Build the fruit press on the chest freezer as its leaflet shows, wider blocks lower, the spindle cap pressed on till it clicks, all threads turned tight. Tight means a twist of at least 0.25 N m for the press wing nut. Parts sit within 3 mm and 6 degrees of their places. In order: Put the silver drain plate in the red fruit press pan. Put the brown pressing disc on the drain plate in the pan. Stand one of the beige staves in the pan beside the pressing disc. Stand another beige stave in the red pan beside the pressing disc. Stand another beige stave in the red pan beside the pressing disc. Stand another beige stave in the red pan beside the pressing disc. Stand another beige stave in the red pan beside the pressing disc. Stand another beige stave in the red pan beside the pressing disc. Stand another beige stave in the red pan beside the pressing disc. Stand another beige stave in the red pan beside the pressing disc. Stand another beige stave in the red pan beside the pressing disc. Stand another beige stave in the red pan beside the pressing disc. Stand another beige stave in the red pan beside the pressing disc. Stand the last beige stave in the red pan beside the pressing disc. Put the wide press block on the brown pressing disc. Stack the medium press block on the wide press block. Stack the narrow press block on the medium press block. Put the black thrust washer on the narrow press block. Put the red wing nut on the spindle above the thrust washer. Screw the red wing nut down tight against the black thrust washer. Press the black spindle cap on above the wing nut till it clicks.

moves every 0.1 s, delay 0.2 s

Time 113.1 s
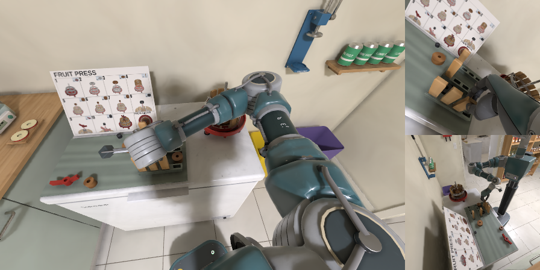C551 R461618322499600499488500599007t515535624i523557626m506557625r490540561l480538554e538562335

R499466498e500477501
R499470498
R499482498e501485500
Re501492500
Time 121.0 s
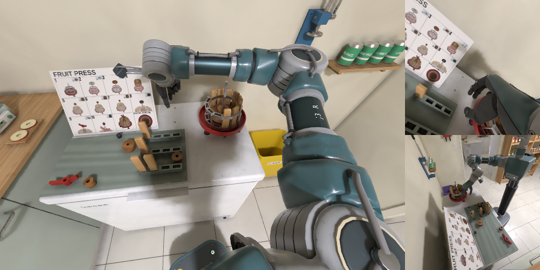C551 R458592364499600500489500599027t515526625i524569626m506568626r490540566l479539560e542547335

R451534494e452518498
R470534496e470518498
R487527498500499501500
R499516499
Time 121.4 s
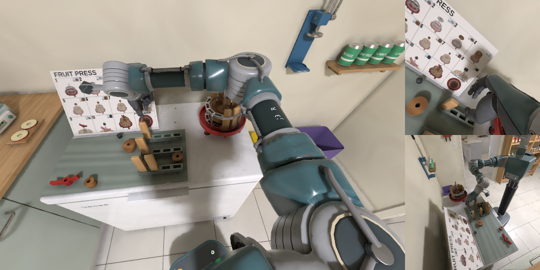C551 R435606361500600499489501599027t515526625i524569626m506568626r490540566l479539560e522555335

hold
R500500499
hold
R499501499t500504500i500496500m500496500
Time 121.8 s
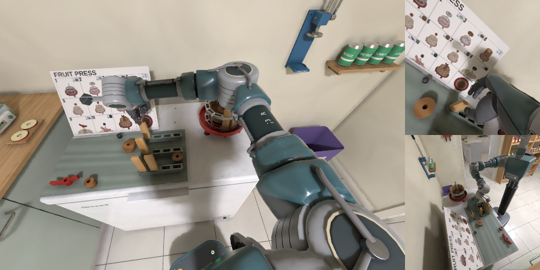C551 R433611361499600498488501599027t515526625i524569626m506568626r490540566l479539560e521556334

R500507499t500506500i500494500m500494500
R500514499501500500500i500494500
R499517499t500505500i500494500m500494500
R499515499t500505500i500494500m500494500
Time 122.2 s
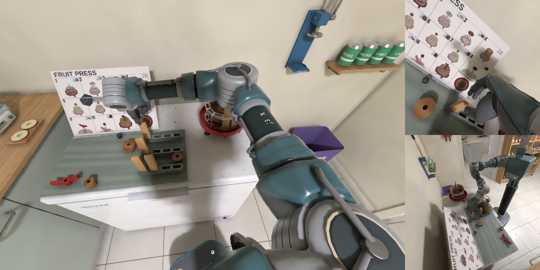C551 R433613362499600499488501599019t515530625i524564626m506564626r490540566l479539560e521558334

R500509498t500505500i500494500m500494500
Rt500505500i500493500m500494500
Rt500502499i500498499m500498499
Rt501509497i499496498m500496498r500500499l500500499
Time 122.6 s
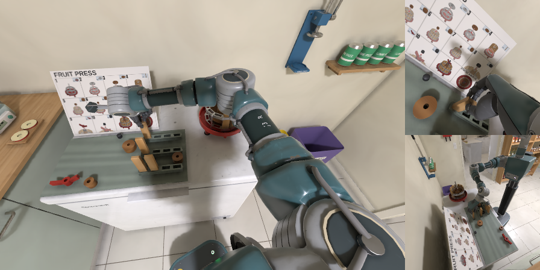C551 R433619362499600499488501599009t515534625i524558626m506558626r490540566l479539560e521560334

Rt501516494i498494497m500494496r500500497l500500497
Rt502520493i498492497m499492496l501500497
Rt502518494i498491497r500500497
Rm499491496r500500497l501501498
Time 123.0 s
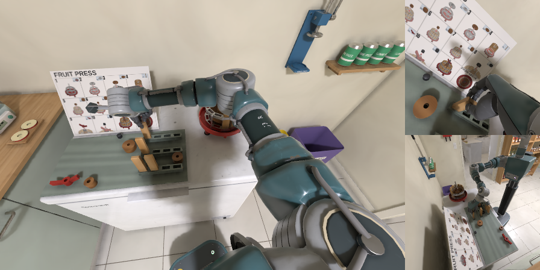C551 R433619362499600499488501599007t515535624i524557626m507557626r490540564l479539558e521560334

Rl501499498
hold
hold
hold
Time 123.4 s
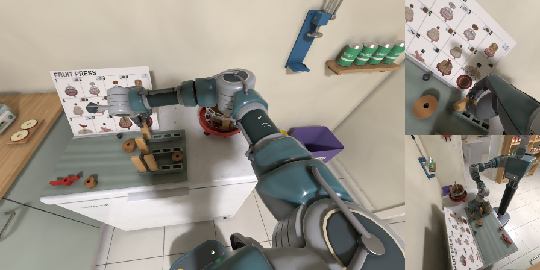C551 R433619362499600499488501599007t515535624i523557626m506557626r491540561l480538555e521560334

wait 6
R499485499
R499471499e499483501
R499466499
R499470498
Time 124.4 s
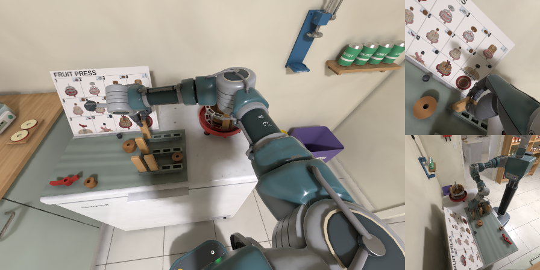C551 R433612362499600499488501599007t515535624i523557626m506557626r491540561l480538555e521556334

R499481498
hold
R500500499
hold
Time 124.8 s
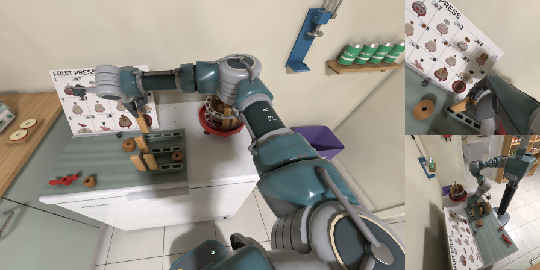C551 R433604362499600499488501599007t515535624i523557626m506557626r491540561l480538555e521551334

hold
hold
R511495504500499500500
R525490511500496500500
R541484519501488500500
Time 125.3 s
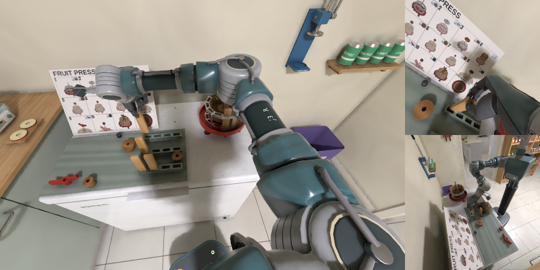C551 R433604362499600499488501599007t515535624i523557626m506557626r491540561l480538555e523551335

R552480523501480500500e564494500
R558478526500472500500e574494493
R559478526500467500500e571498487
R557479525500467501500e561503484
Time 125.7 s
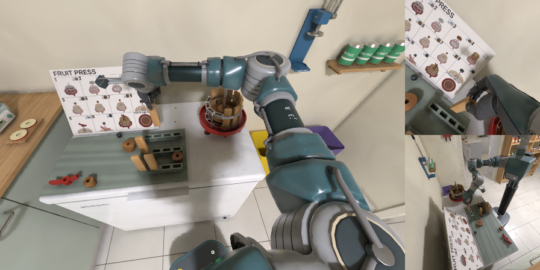C551 R452597371499600500467499594007t515535624i523557626m506557626r491540561l480538555e549549334

R553478525500468501500e548503484
R554480525500468500500e537504485
R557481526500468500500e525505489
R558482526500474500500e516504492
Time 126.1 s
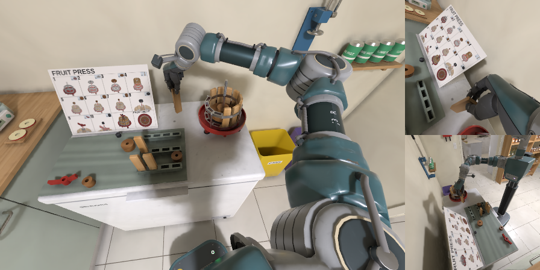C551 R476587383498600500427498568007t515535624i523557626m506557626r491540561l480538555e570549328

R554484524501481501500e509501495
R540491517501489500500e504501498
R524500510
R510504503500499499500
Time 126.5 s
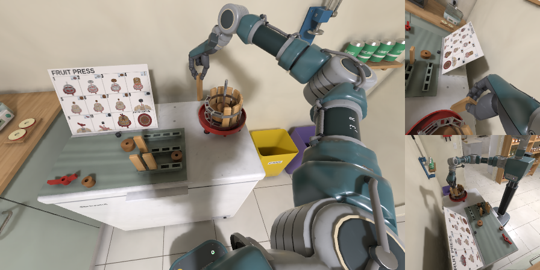C551 R499578394496600500408496539007t515535624i523557626m506557626r491540561l480538555e575548325

hold
hold
hold
hold
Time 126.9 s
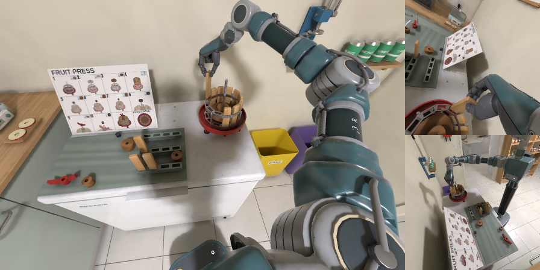C551 R504580396497600500407497538007t515535624i523557626m506557626r491540561l480538555e575550325

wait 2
R500500498
R500501498500499500500
R500503498
R500505498
R500507498
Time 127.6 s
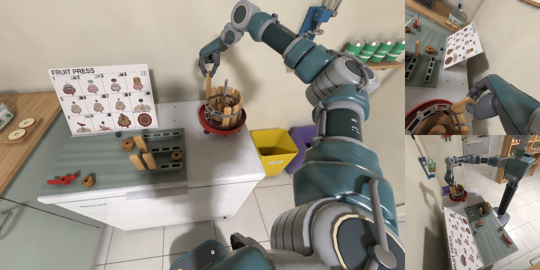C551 R504581396497600500407497537007t515535624i523557626m506557626r491540561l480538555e575550325

R500510498
R500516499
R500522499500500501500
R500528499
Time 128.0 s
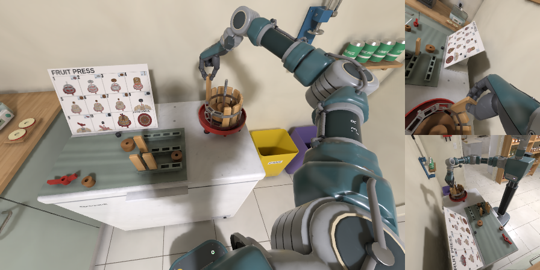C551 R504586396497600500407497537007t515535624i523557626m506557626r491540561l480538555e576552324

R500530498
R500526498
R499521498
R499517498
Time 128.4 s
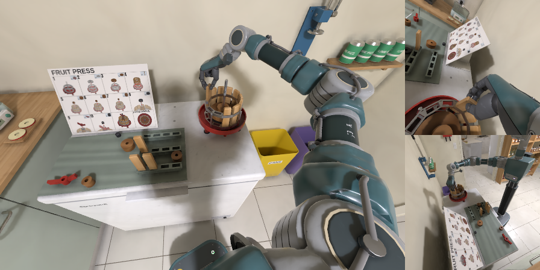C551 R504598396496600499407496537007t515535624i523557626m506557626r491540561l480538555e577557324

R499513498
R500507498
hold
R499499498
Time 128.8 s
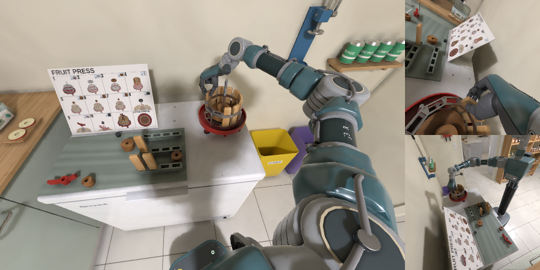C551 R504604396496600500407496537007t515535624i523557626m506557626r491540561l480538555e577559323

hold
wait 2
R500500499t501509497i499495498m500496498
Rt500499500i500499500m500499500
Ri500501500m500501500
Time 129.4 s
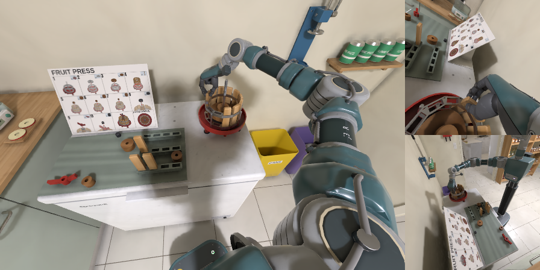C551 R504604396496600500407496537007t515535624i523557626m506557626r491540561l480538555e577559323

R499499498t500499500i500502500m500502500
Rt500499500i500503500m500503500
Rt500498500i500503500m500503500
Rt500492500i500508500m500508500r500500502l500500501
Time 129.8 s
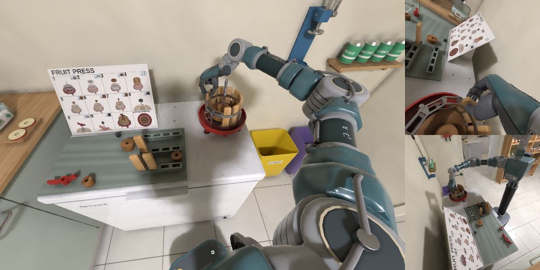C551 R504604396496600500407496537011t515533625i523559626m506559626r491540561l480538555e577559323

Rt500493500i500508500m500508500r500500503l500500503
Rr499501503
Rr499500503l500501503
hold
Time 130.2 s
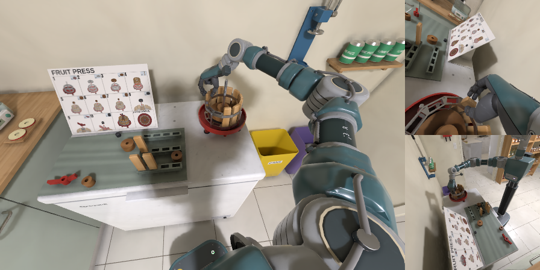C551 R504604396496600500407496537025t515526625i523567626m506567626r491540563l479538557e577559323

Rr500500502
Rl500500501
hold
hold
R500500498
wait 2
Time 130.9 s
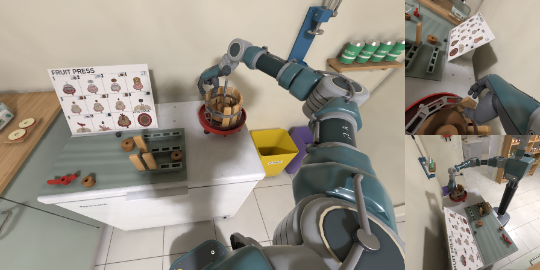C551 R504604396496600500407496537028t515525625i523568626m506568626r490540566l479539560e577559323

R499491498e499494501
R499479498
R495468495500501500500
R487465489500503500500
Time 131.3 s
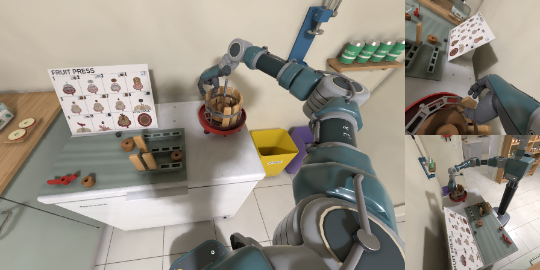C551 R504602396496600500407496537028t515525625i523568626m506568626r490540566l479539560e577557323

R474468478500507500500
R460475466500513500500
R450484459500520499500e496486502
R446491456500524499500e488484506
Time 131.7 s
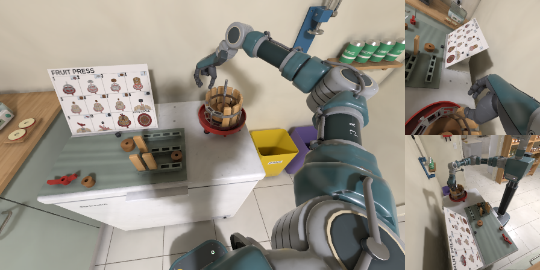C551 R496589390496600500410496544028t515525625i523568626m506568626r490540566l479539560e578552323

R445497456500527500500
R446502456499529500500
R445504456499530500500
R446508456499530500500e441490519
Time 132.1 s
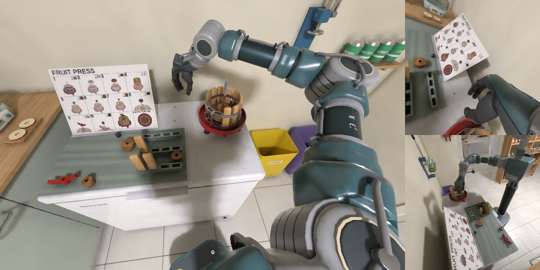C551 R474586372498600501432498573028t515525625i523568626m506568626r490540566l479539560e568546328

R447513457500528500500e433491515
R448517457500526500500e428497510
R452524460499522500500e430506505
R458532466499516500500e438513501
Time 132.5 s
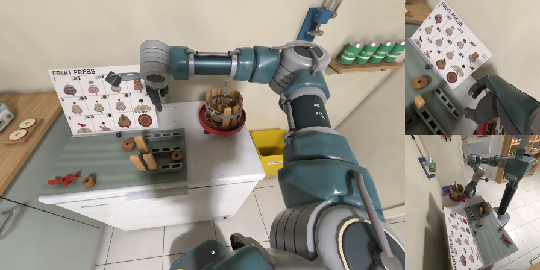C551 R452591354499600500468499595028t515525625i523568626m506568626r490540566l479539560e541543335

R470535475499510500500e455516498
R485531486500504500500
R496521494
R499508498
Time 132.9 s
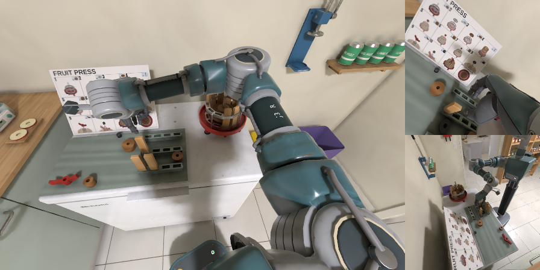C551 R437605341499600499488501599028t515525625i523568626m506568626r490540566l479539560e522549335

hold
hold
R499507499t500504500i500495500m500496500
R499515499t500506500i500493500m500494500
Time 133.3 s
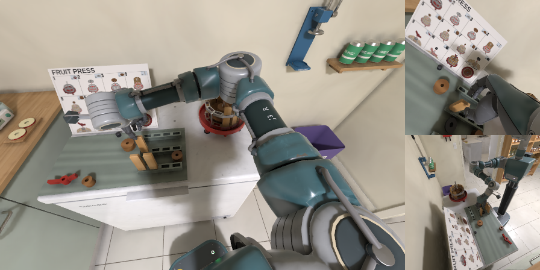C551 R436608340499600499488501599028t515525625i523568626m506568626r490540566l479539560e521550335

R499518499i500493499m500494499
R499515499t500505499i500493499m500494499
R499508498t500505500i500494500m500494500
R500502498m500495500
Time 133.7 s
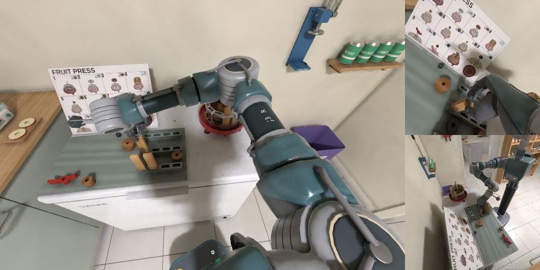C551 R436614341499600499488501599016t515530625i523561625m506562625r490540566l479539560e520554334

Rt500504500i500495500m500495500
Rt500503499i500497499m500498499
Rt501510497i499495498m500496498r500500499l500500499
Rt502517494i499493497m500494496r500500497l501500497
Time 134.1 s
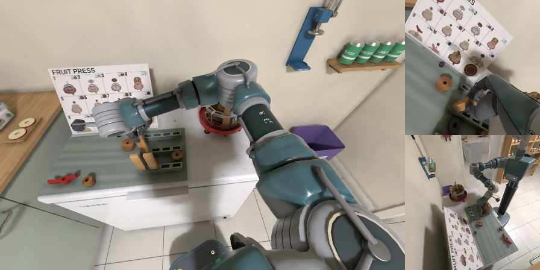C551 R436615341499600499488501599009t515533625i524557626m506557626r490540566l479539560e520555335

Rt502518493i498492496m499492496
Rt502518494i498491497r500500497
Rr500500498l501499498
Rl501499498
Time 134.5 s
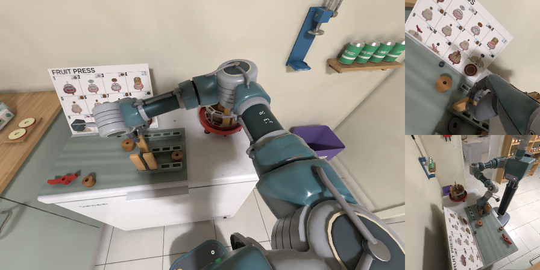C551 R436616341499600499488501599007t515535624i524556625m506557625r490540563l479539557e520555334

hold
hold
Rt501517494
hold
hold
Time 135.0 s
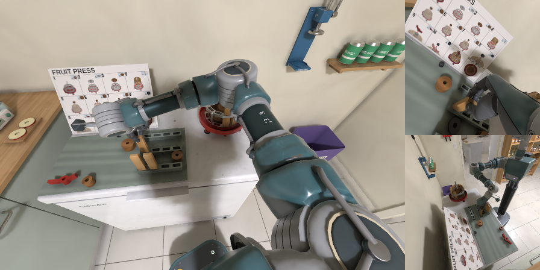C551 R436615341499600499488501599007t515535624i523556626m506557625r490540561l480538555e521555335

hold
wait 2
R499485499
R499470499e501483500
R499465498e503481500
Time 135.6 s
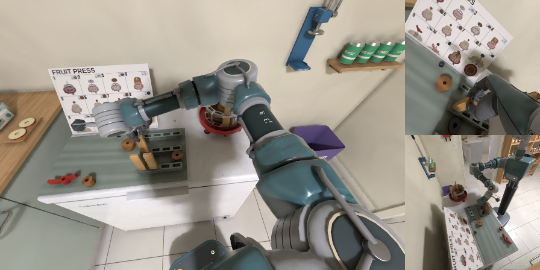C551 R436613341499600499488501599007t515535624i523556626m506557625r490540561l480538555e521554334

R500471498e501484499
R500483498
hold
hold
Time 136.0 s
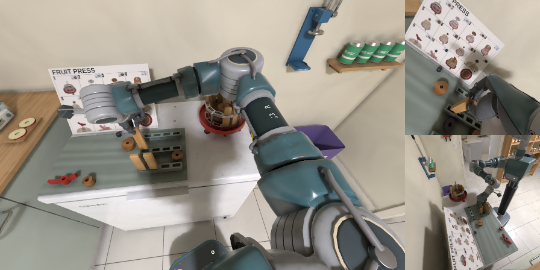C551 R436601341499600499488501599007t515535624i523556626m506557625r490540561l480538555e521547334

hold
hold
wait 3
R510497503
R523492508500501500500
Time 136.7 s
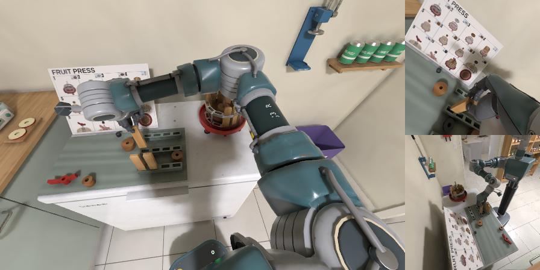C551 R436601340499600499488501599007t515535624i523556626m506557625r490540561l480538555e521547334

R538486513500505500500
R548483517501508500500e543492501
R554481520501511500500e547491498
R556481520501514500500e547492495
